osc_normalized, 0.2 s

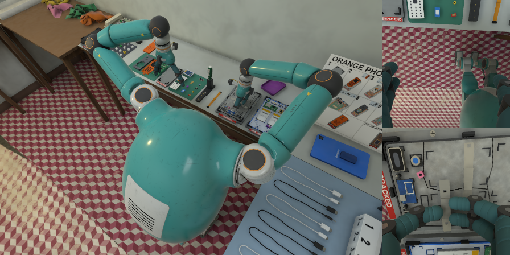R 452 -10 23, -1 1 -100, 100 1 -1, 6, tips 0 -12 130, 12 11 131, -12 11 131. L 277 279 199, 0 0 -100, 0 -100 0, 126, tips 0 75 145, 12 -74 147, -12 -74 147. Base. Camera -213 -258 827, 42 38 -82, 59 -80 -6

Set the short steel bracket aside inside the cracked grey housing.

[0.023, -0.010, -0.037, -0.009, -0.010, -0.001, 1.00, 0.000, 0.000, 0.000, 0.000, 0.000, 0.000, 0.000, 0.000, 0.000, 0.000, 0.000, 0.000, 0.000, 0.000, 0.000, -1.00, 0.000, 0.000, 0.000, 0.000, 0.000, 0.000, 0.000, 0.000, 0.000, 0.000, 0.000, 0.000]
